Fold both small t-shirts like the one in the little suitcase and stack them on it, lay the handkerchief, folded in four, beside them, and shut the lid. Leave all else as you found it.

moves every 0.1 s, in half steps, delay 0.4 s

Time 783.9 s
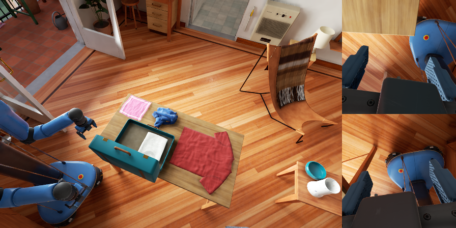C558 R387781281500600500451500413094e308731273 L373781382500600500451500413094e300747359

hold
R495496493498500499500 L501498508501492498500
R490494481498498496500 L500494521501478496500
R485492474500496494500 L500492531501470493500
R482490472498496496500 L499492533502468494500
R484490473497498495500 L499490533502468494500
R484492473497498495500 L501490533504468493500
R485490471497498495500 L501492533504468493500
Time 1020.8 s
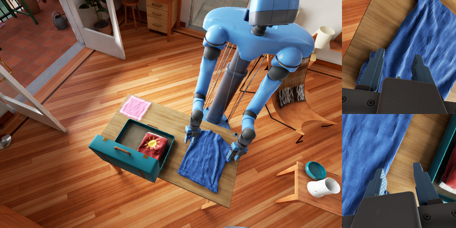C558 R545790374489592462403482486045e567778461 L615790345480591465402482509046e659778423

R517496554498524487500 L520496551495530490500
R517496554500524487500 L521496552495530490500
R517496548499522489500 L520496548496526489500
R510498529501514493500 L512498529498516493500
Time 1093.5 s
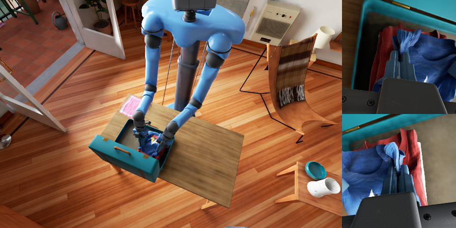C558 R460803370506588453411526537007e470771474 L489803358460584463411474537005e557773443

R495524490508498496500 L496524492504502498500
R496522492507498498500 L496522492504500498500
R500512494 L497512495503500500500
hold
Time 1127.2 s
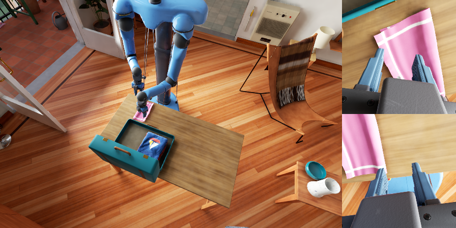C558 R440811488498596473407508536041e419777576 L454817444494600497442499581047e511778501

R453492518498502506500 L500506518500536497500
R453490518498502506500 L500506518500536497500
R455490519496502507500 L500504518500536497500
R455490519496502507500 L499504520500536497500
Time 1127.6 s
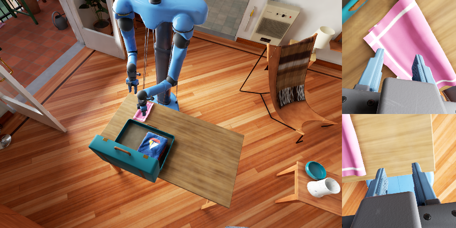C558 R428808493494596471407505536041e422775586 L454818448495600498467500594047e512778503

R456492518498502506500 L499504520500536497500
R473494511 L500504518501536498500
L500504518501536498500
L500504518500536497500
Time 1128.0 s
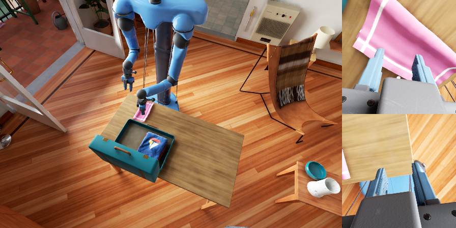C558 R417806497490595469407502537041e427773592 L454819452497600499495500600047e513779505

L501504517500532497500
L499502510500520497500
L499500504
hold
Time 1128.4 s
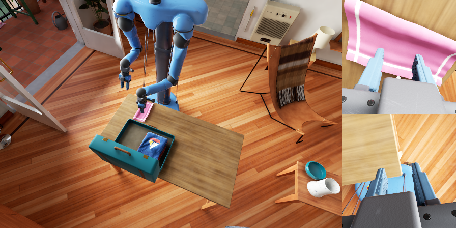C558 R411804500487594468408501538041e432771594 L454820456499600500523500597047e514779506

hold
hold
R500500500
hold
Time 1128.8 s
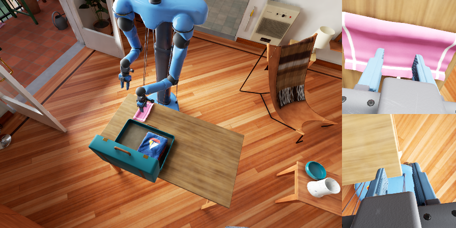C558 R411804500487594468408500538041e432771594 L454821459501600500538500592047e515779507

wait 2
L502510501
L502520501
L502524501
L500524500
L500518500
L500510500
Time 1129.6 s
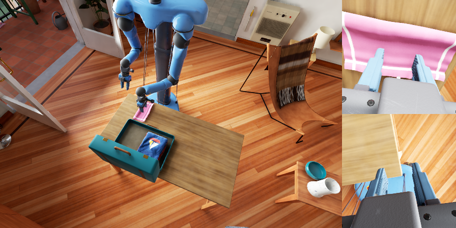C558 R411805500487594468408500538041e432771594 L454821459500600500538500593047e515779507

L500508500
L500508500
hold
L500500500499500502497
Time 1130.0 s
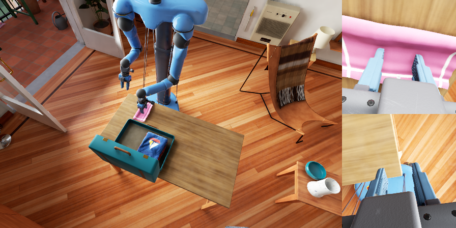C558 R411805500487594468408500538041e432771594 L454826459501600500538500593047e516779508

L500500500500500500490
L500500500500500500490
L500500500500500500497
L500500500500500500504
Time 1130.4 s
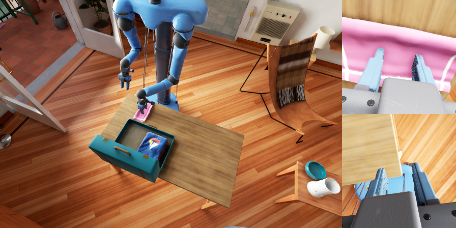C558 R411805500487594468408500538041e432771594 L454828459500600500538500593047e516779508

hold
L500500500500500500492
hold
hold
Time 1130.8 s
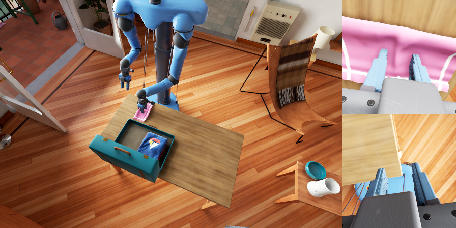C558 R411805500487594468408500538041e432771594 L454828459500600500538500593037e516779508

hold
L500500500500500500496
L500500500500500500503
L500500500500500500497
hold
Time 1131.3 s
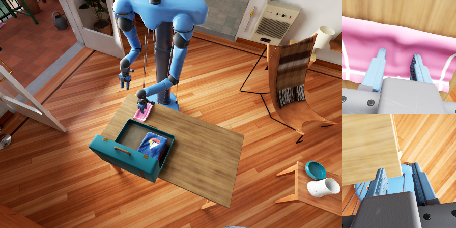C558 R411805500487594468408500538041e432771594 L454828459500600500538500593039e516779508

hold
hold
hold
hold
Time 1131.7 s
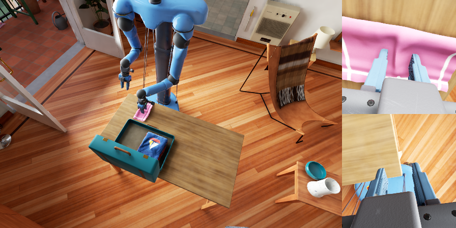C558 R411805500487594468408500538041e432771594 L454828459500600500538500593036e516779508

L500500500500500500495
hold
hold
hold
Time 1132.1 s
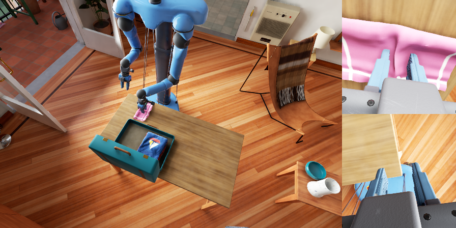C558 R411805500487594468408500538041e432771594 L454828459500600500538500593030e516779508

L500500500500500500495
hold
hold
hold
L500500500500500500495
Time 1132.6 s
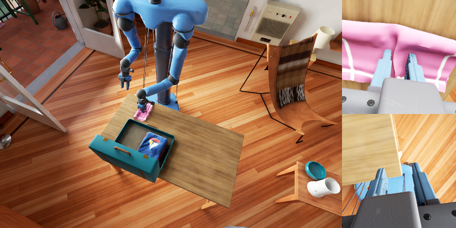C558 R411805500487594468408500538041e432771594 L454828459500600500538500593025e516779508

hold
hold
hold
L500500500500500500496
hold
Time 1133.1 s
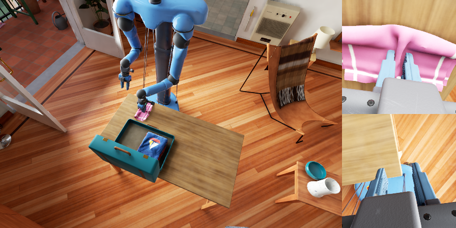C558 R411805500487594468408500538041e432771594 L454828459500600500538500593016e516779508

hold
hold
L500500500500500500494
L500500500500500500494
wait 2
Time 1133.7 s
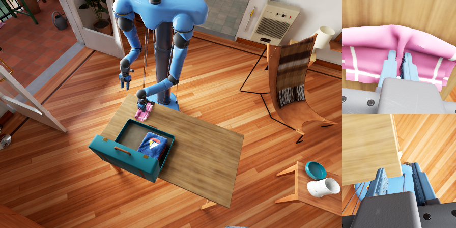C558 R411805500487594468408500538041e432771594 L454828459500600500538500593012e516779508

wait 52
L500500500500500500506
hold
hold
hold
L500500500500500500506
hold
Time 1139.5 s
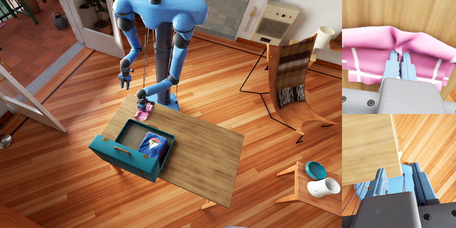C558 R411805500487594468408500538041e432771594 L454828459500600500538500593007e516779508

hold
hold
L500500500500500500506
hold
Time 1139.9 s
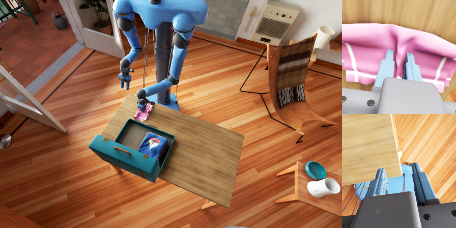C558 R411805500487594468408500538041e432771594 L454828459500600500538500593019e516779508

hold
hold
L500500500500500500506
hold
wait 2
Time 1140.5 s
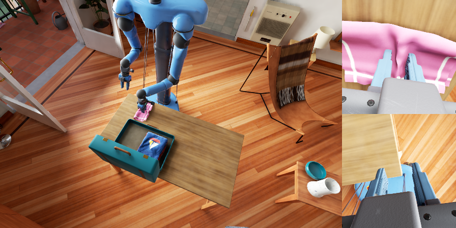C558 R411805500487594468408500538041e432771594 L454828459500600500538500593025e516779508

L500500500500500500506
hold
hold
hold
L502500501500500500506
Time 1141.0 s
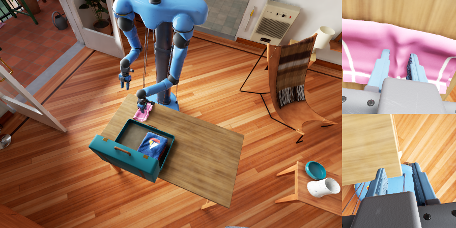C558 R411805500487594468408500538041e432771594 L454828459500600500538500593036e516779508

hold
L500500500
hold
L500500500500500500506
hold
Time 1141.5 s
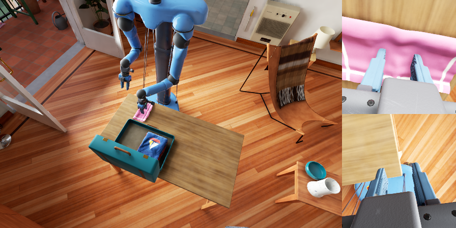C558 R411805500487594468408500538041e432771594 L454828459500600500538500593042e516779508

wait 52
L503494503500500503497
L509484505499500507500
L513476506499500510500
L515474507499500510500
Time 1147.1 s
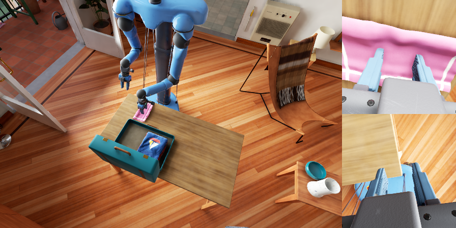C558 R411805500487594468408500538041e432771594 L454828459500600500538500593048e516779508

L513474506499500510500
L513474506499500510500
L509480505499500507500
L505492504
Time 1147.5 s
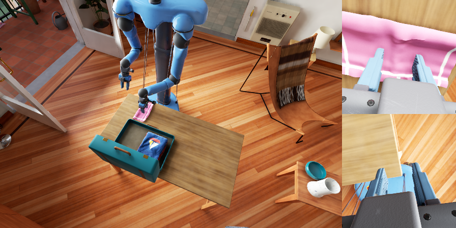C558 R411805500487594468408500538041e432771594 L456825460496600500538502593045e519780510

hold
hold
R515506492502486501500 L505500507500500503500
R529512485502470501500 L510502516500502506497
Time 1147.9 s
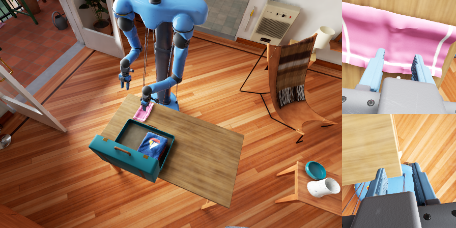C558 R411805500487594468408500538041e432771594 L459819461488599499538505593045e523780513

R534512484500464500500 L513502519500502506500
R534512484500464500497 L512502520500500506500
R533512483501466498500 L512502520502500504500
R533512483501466498496 L510502519502500504497
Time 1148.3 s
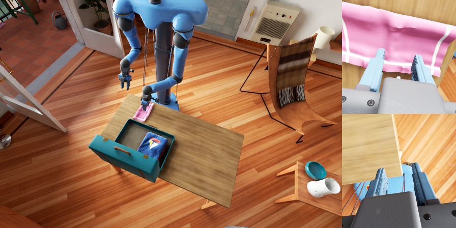C558 R412805499488594468406500534041e431772594 L459819462487599499538505593045e524780514

R534512484501464498500 L511502517502500507500
R534512484500464500500 L513502519502500507500
R534512484500466500500 L512504520500500506500
R534512484501466498497 L512502520500500506497
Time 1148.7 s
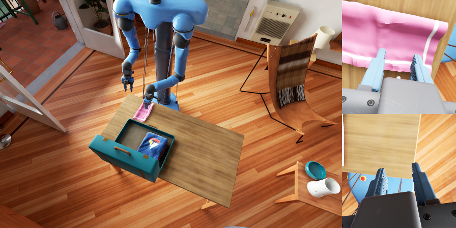C558 R420808495497594467400500507041e428773592 L462820466483599500538506592042e529780519

R533512486501466498500 L513502519500502506500
R534512487500466500500 L511502517500502506500
R533512489499466502500 L511502517502500504500
R532512490499466502500 L512502520502500504497
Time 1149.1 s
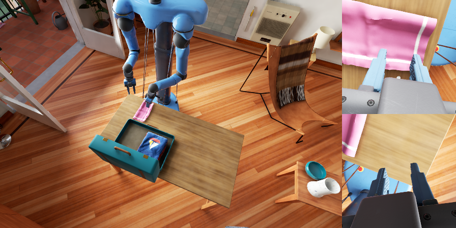C558 R428811492506594468402500480037e426774588 L464821470479598501538507592040e534779524

R533512491497468503500 L512502520502500507500
R533512491497468503500 L511502517500500506500
R532512493497468503500 L507502511500500503500
R532512493497468503500 L502500504
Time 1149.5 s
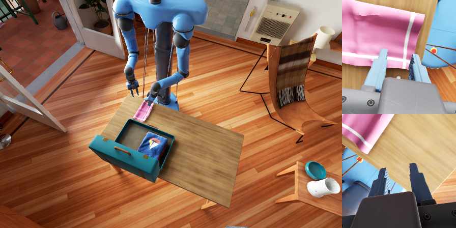C558 R435814489514595471411500455034e424776584 L467821474475597502538508592037e538778528

R532512493497468503500
R532510490497468503500
R532512493497468503500
R532512493497468503500
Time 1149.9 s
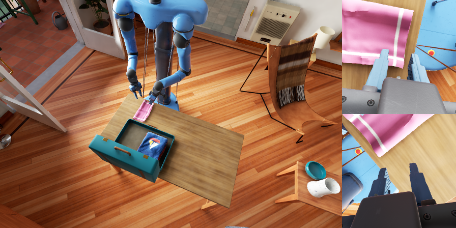C558 R442817487519595473425496434034e422777580 L469822478472596503538509592034e542777532

R532512493499468502500
R531510495499470502500
R519506496499482502500
hold
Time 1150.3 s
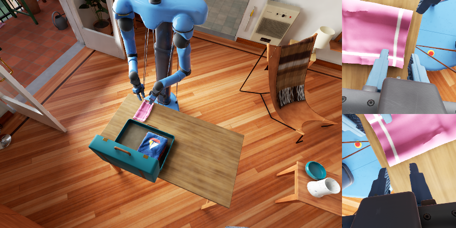C558 R450820485523595477444493417034e421778576 L469821478471596503538509592034e542777532

hold
hold
hold
R497514495501500498497 L498514499503500500497
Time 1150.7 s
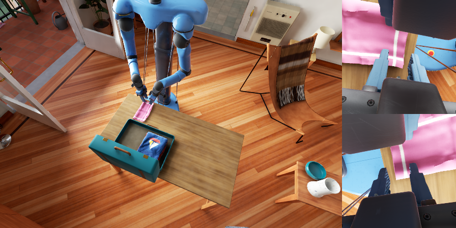C558 R456822484525595481462491408034e421779571 L469821478471596503538509592034e542777532

R496526492503500500500 L497528497503500500497
R498522493 L498524496501500498500
R500512497 L500512497
R499508502 L500506500
R499506502 L500506503
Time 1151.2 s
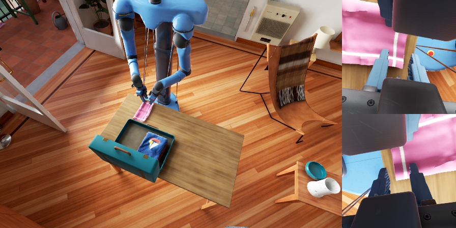C558 R455823483526595481462492408034e422779571 L469823478472596504538508592034e542777532

R500504500
L500502500
hold
R500504500501500498497 L500502500500500500497
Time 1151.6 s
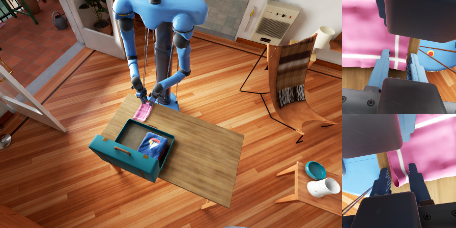C558 R455827482526595482462493408031e422779570 L469826477472596504538507592031e541777532

hold
hold
R500504500
R500504497499500502495 L500502497500500500497
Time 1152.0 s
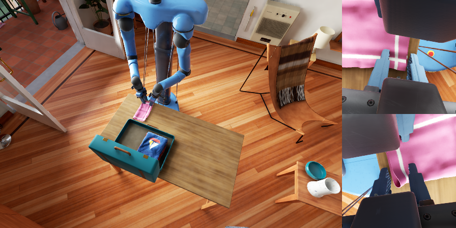C558 R455827482526595482462493408031e422779570 L469827478472596504538507592031e541777532

R498504496 L498502496
R496504492496500502497 L497502495499500502496
R496504489 L498502493
R496504489494500500495 L498502493497500500497
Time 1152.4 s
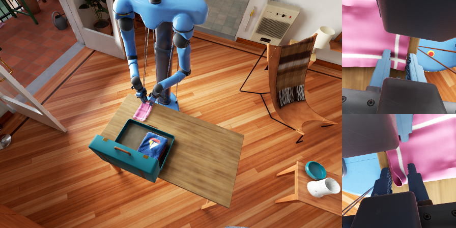C558 R455827483526595483462494408028e422779570 L469827478472596504538507592028e541777532

R496504489 L497502495497500500500
R496504489495502503496 L497502495497500500497
R496504489 L498502493497500503500
R498504490496500502496 L498500493497500503497
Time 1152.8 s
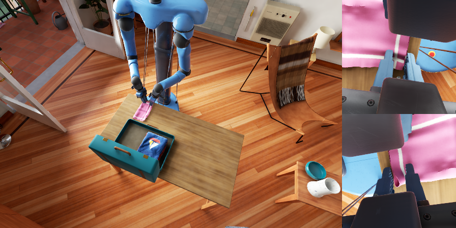C558 R455827483526595482462493408023e422779570 L469827477471596503538508592021e541777532

R496504489494500500500 L498502493
R496504489494500500494 L497502495497500500494
R496504489495500503493 L498502496497500500494
R499504492496500502500 L500500494497500500500
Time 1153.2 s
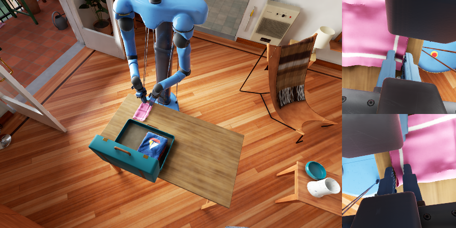C558 R455827482525595480462491408016e422779570 L468827476471596501538511592015e541777532

R500504494497500500500 L498500493
R498504496 L498502496499500502500
hold
R498504496499500502500
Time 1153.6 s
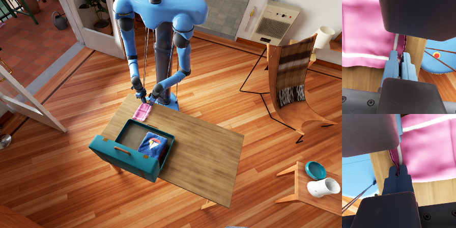C558 R454827480524594478462488408004e422779571 L468827475470595499538513592007e542777532

hold
hold
R498484493493500502500 L500482494494500500500
R496466489488500505500 L498462490489500504500
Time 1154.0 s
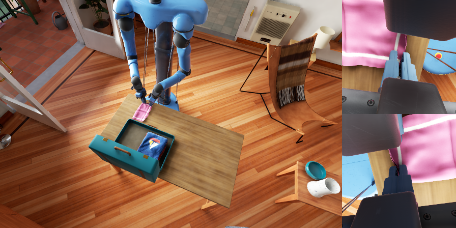C558 R454827480524594477462487408004e422779571 L468827475469595498538514592007e542777532

R498456490488500505495 L496454489488500505500
R498454493488500505500 L496454489488500505500
R498454490488500505500 L496454486488500505500
R494454485488500505500 L494454482488500505500
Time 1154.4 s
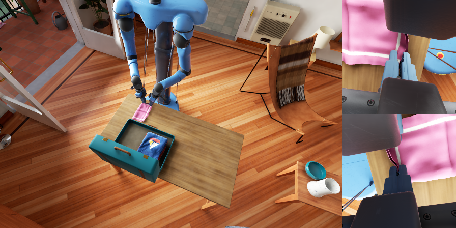C558 R454824479522594473463483409003e422779571 L468824474469595495537517591007e542777532

R492452478485500506500 L494452476485500506500
R492452472485500506500 L490452471485500506500
R491452467485500506500 L490452468485500506500
R490452465484500507500 L490452465484500507500
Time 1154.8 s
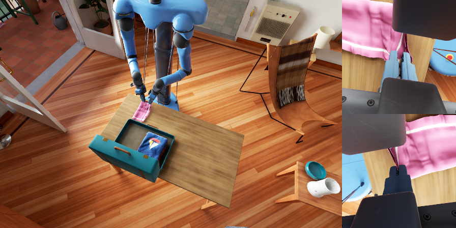C558 R453814476518592465463473411002e421778572 L467814471465593486537527589007e543776533

R490450465484500507500 L488450464484500507500
R490450465485500506500 L488450464485500506500
R488448461485500506500 L490450463485500506500
R488450458484500507500 L489448460484500507500
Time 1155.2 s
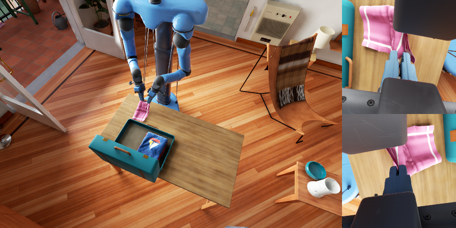C558 R451803470515588454465461415002e421779570 L465803464461589476535539585007e542777532

R488448456484500507500 L488448456486500507500
R489446451486500504500 L487446453488500505500
R489446448488500505500 L486446449488500505500
R487446447488500505500 L485446446488500505500
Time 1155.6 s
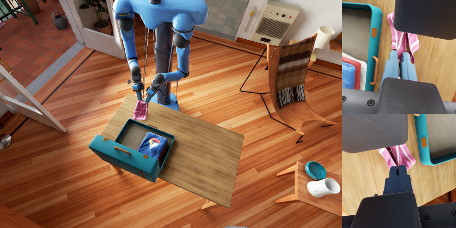C558 R448792462510582444467450420002e423780564 L462792456456583465533551580007e538778529

R485444446488500505500 L485446446488500505500
R487448450488500505500 L487448450488500505500
R492468469 L493468471
hold
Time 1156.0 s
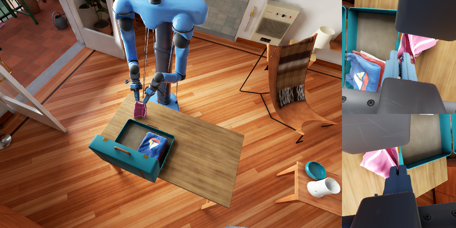C558 R446780451507576436470440426002e426780554 L459780445452577458531560574007e530780522

L500498500
hold
hold
L500500500
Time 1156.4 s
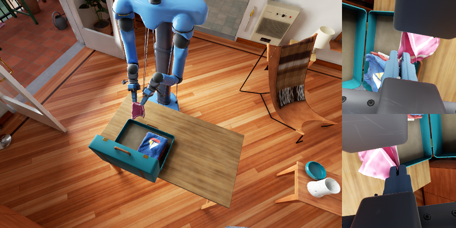C558 R443771442505572431472435430002e428779544 L457771436450573453529565570007e523780513

hold
hold
hold
hold
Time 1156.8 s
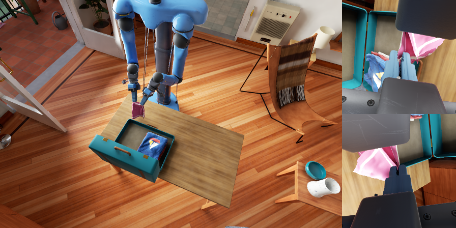C558 R443771442505572431472435430002e428779544 L457771437450573453529565570007e523780513

hold
hold
hold
hold
